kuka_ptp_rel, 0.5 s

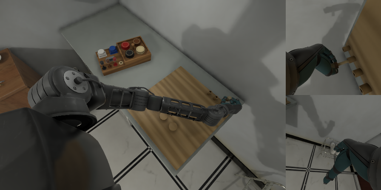R joints -55 54 47 130 58 -57 14, 367 -465 928, 0 0 -100, 100 0 0, 96, tips 15 -12 123, 21 106 124, 4 106 125, -13 107 122. L joints 31 12 -40 71 -38 -45 -4, 725 185 853, 60 70 -38, -76 65 -1, 19, tips 15 -29 125, 24 -64 126, 7 -63 125, -10 -41 61. Torso joints 359. Base. Head 72 64. Camera 179 59 1502, 14 42 -90, 95 -31 0

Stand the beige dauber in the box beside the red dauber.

L: PTP_REL {A1 0.57, A2 1.85, A3 1.28, A4 7.99, A5 6.12, A6 -5.59, A7 -7.13}
L: GRIP(4.7)
L: SET_ring({ring_x 0.0, ring_y -0.5, ring_z -1.5})
